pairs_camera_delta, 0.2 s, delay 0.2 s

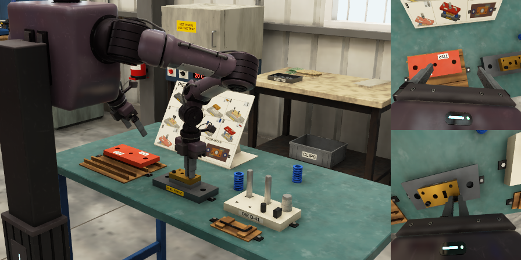R -18 147 1642, -1 95 30, 65 24 -72, 11. L -222 -5 1808, 41 73 55, 58 26 -78, 110. Base. Camera 724, 0 -95 -31

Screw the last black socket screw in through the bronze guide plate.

R: position x=+0 y=+1 z=+0 rotation rx=-0.3 ry=+51.7 rz=+16.4 grip=-11 | L: position x=+0 y=+0 z=+0 | base forward=+0 left=+0 turn_left=+0.0
